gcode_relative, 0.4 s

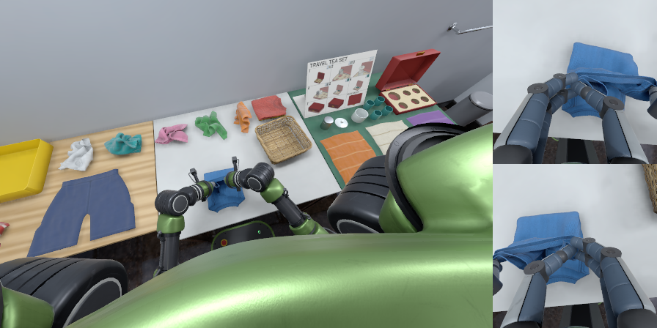R 370 -43 903, 44 0 -90, -5 -100 -2, 0, tips 0 -6 144, 12 2 146, -12 5 147. L 363 94 903, 44 0 -90, 5 -100 2, 0, tips 0 2 143, 12 -4 147, -12 1 145. Base. Camera 90 -17 1603, 42 -12 -90, -27 -96 0

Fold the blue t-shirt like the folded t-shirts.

T1 G91 G1 X-30.3 Y-0.4 Z-24.2 A0.0 B-2.1 C0.4 S0.0
T2 G91 G1 X-31.1 Y0.0 Z-23.3 A0.1 B-2.1 C0.0 S0.0
